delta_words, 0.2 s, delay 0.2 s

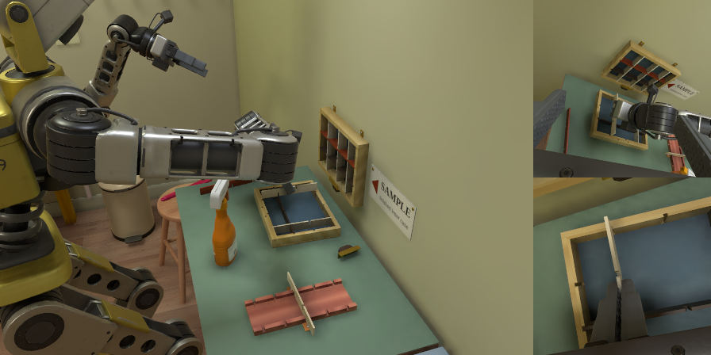R 38 616 945, 43 90 10, 22 0 -98, 2. L -174 333 1071, 88 46 -10, 12 -41 -90, 110. Base. Camera 666, -2 52 85, 100 3 0

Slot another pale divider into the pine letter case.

R down 2 tipaway 0 close 2 L right 0 B500500500
